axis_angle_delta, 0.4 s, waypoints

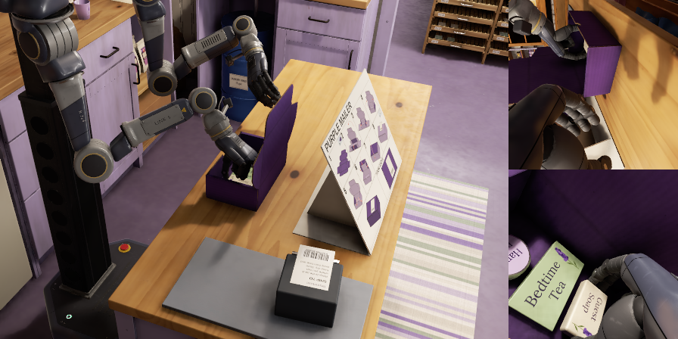R 495 -67 931, -1 -12 -99, 100 -1 -1, 65, tips 16 6 124, 24 86 126, 6 86 125, -10 43 56, -22 42 51. L 472 258 1007, 74 -1 -67, 2 100 0, 40, tips 15 -19 124, 21 -75 126, 4 -74 125, -13 -74 122, -28 -77 109. Base. Camera 897 -1153 1810, -26 77 -59, 94 35 4

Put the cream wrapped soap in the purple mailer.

right position: 0.0 0.0 -1.1; rotation: 0.18 -0.98 0.04 0.1; gripper: 6.4; thumb: 0.0 -0.1 0.0; index: 0.0 0.0 0.0; middle: 0.0 0.0 0.0; ring: 0.0 -0.1 0.0; little: 0.1 -0.1 0.1
left position: 0.0 0.1 0.0; gripper: 4.0; thumb: 0.0 0.0 0.0; index: 0.0 0.1 -0.1; middle: 0.0 0.0 -0.1; little: 0.0 0.0 0.0
base: 0.0 0.0 0.0
